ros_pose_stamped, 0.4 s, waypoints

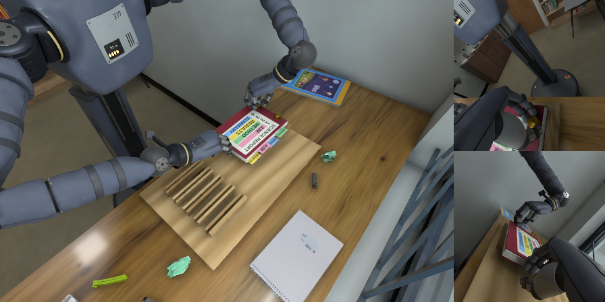R 444 -28 46, 20 46 -87, 34 80 50, 8, tips 15 35 124, 21 58 125, 4 58 125, -12 59 122, -28 61 109. L 473 190 70, 0 0 -100, 91 40 -1, 15, tips 20 -31 124, 24 -64 125, 5 -58 124, -10 -43 56, -22 -42 51. Camera 714 -415 630, -33 53 -78, 87 50 -3
right_pose: {position: {x: 0.4444, y: -0.0284, z: 0.0457}, orientation: {x: 0.192, y: 0.947, z: 0.254, w: 0.053}}
right_gripper: {position: 0.0083}
right_thumb: {thumb_x: 0.0152, thumb_y: 0.0348, thumb_z: 0.1241}
right_index: {index_x: 0.0210, index_y: 0.0580, index_z: 0.1252}
right_middle: {middle_x: 0.0040, middle_y: 0.0582, middle_z: 0.1250}
right_ring: {ring_x: -0.0125, ring_y: 0.0592, ring_z: 0.1219}
right_little: {little_x: -0.0279, little_y: 0.0606, little_z: 0.1095}
left_pose: {position: {x: 0.4729, y: 0.1900, z: 0.0698}, orientation: {x: -0.546, y: -0.838, z: 0.003, w: 0.001}}
left_gripper: {position: 0.0154}
left_thumb: {thumb_x: 0.0203, thumb_y: -0.0308, thumb_z: 0.1244}
left_index: {index_x: 0.0241, index_y: -0.0641, index_z: 0.1251}
left_middle: {middle_x: 0.0050, middle_y: -0.0583, middle_z: 0.1243}
left_ring: {ring_x: -0.0097, ring_y: -0.0431, ring_z: 0.0558}
left_little: {little_x: -0.0218, little_y: -0.0415, little_z: 0.0511}

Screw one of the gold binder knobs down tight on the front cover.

right_pose: {position: {x: 0.4442, y: -0.0284, z: 0.0456}, orientation: {x: 0.192, y: 0.947, z: 0.253, w: 0.053}}
right_gripper: {position: 0.0081}
right_thumb: {thumb_x: 0.0153, thumb_y: 0.0353, thumb_z: 0.1237}
right_index: {index_x: 0.0210, index_y: 0.0582, index_z: 0.1253}
right_middle: {middle_x: 0.0040, middle_y: 0.0587, middle_z: 0.1252}
right_little: {little_x: -0.0278, little_y: 0.0606, little_z: 0.1095}
left_pose: {position: {x: 0.4719, y: 0.1912, z: 0.0794}, orientation: {x: -0.547, y: -0.837, z: 0.002, w: 0.001}}
left_gripper: {position: 0.0270}
left_thumb: {thumb_x: 0.0173, thumb_y: -0.0252, thumb_z: 0.1238}
left_index: {index_x: 0.0236, index_y: -0.0674, index_z: 0.1253}
left_middle: {middle_x: 0.0060, middle_y: -0.0682, middle_z: 0.1243}
left_ring: {ring_x: -0.0107, ring_y: -0.0431, ring_z: 0.0588}
left_little: {little_x: -0.0218, little_y: -0.0415, little_z: 0.0541}
